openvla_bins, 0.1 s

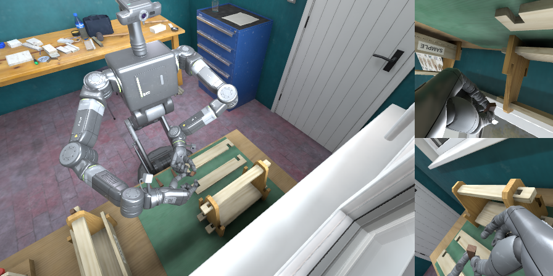R -69 156 761, 35 -40 84, 88 44 -15, 20, tips 15 22 125, 15 71 125, 6 43 75, -9 40 66, -21 39 59. L -62 141 823, 61 29 -73, 45 -89 2, 0, tips 15 -36 125, 16 -56 126, 6 -45 63, -10 -43 56, -22 -42 51. Base. Camera 880, 1 -66 -75

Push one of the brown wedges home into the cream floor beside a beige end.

129 126 131 127 128 126 39 128 133 128 128 124 128 128 128 128 128 128 128 128 128 128 128 128 128 128 128 128 0 128 128 128 128 128 128 128 128 128 128 128 128 128 128 128 128 128 128
